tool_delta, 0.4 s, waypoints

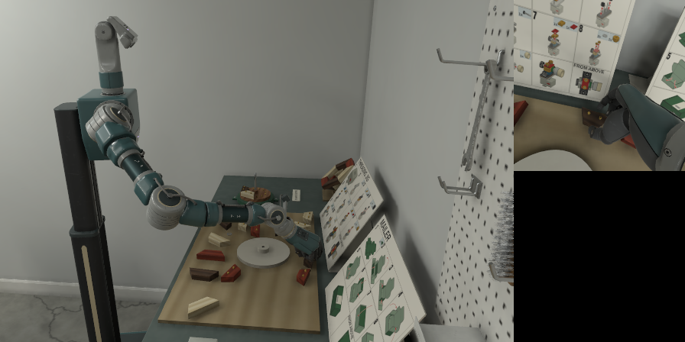R 172 741 1196, 11 92 36, 96 -1 -28, 23, tips 15 20 124, 15 73 125, 6 43 74, -10 40 66, -22 39 59. Base. Camera 1648, 0 35 94, 100 0 0

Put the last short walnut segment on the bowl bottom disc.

R494500515500500501491t500507500i500495500m500500500r500500499l500500499
